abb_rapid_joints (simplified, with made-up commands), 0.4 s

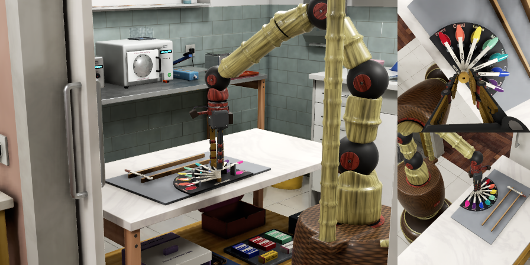R joints -21 -6 28 105 0 53 139, 458 164 82, -1 0 -100, 88 -47 -1, 27. Torso joints 32. Camera -993 1401 648, 76 -61 -24, -63 -78 -1
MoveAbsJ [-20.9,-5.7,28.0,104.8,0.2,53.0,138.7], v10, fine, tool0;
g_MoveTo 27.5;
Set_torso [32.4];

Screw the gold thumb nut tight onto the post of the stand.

MoveAbsJ [-21.0,-5.8,28.0,104.9,-0.2,52.7,168.0], v10, fine, tool0;
g_MoveTo 37.7;
